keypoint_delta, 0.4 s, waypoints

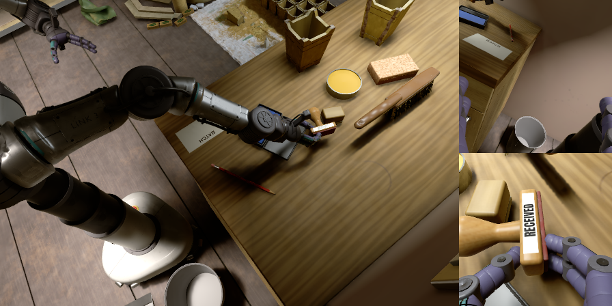R 141 578 337, 79 57 21, 25 0 -97, 12, tips 0 -12 95, 8 11 96, -8 11 96. L -445 473 545, 68 19 -70, -63 -33 -70, 83, tips 0 50 96, 8 -49 97, -8 -49 97. Camera 628, -9 89 45, 99 10 0

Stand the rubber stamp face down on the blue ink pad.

R457493340501499493497499516t500518491i500486493m500486493 L500500500
